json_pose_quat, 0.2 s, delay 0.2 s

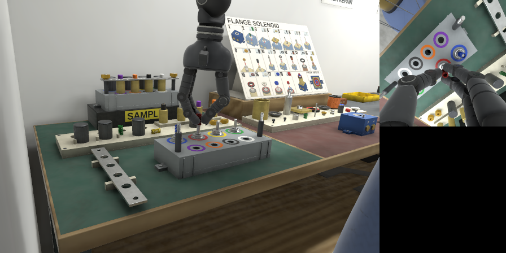R 588 19 106, 4 3 -100, 70 71 5, 0, tips 0 -12 176, 15 10 178, -15 7 177. Base. Camera 55 386 268, 81 -51 -28, -52 -85 4
{"arm": {"position": [0.588, 0.019, 0.106], "rotation": [0.012, 0.382, 0.924, 0.022], "gripper": 0.000, "thumb": [0.000, -0.012, 0.176], "index": [0.015, 0.010, 0.178], "middle": [-0.015, 0.007, 0.177]}, "base": [0.000, 0.000, 0.000]}

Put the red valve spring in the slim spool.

{"arm": {"position": [0.588, 0.019, 0.097], "thumb": [0.000, -0.008, 0.175], "index": [0.015, 0.005, 0.177], "middle": [-0.015, 0.005, 0.177]}}
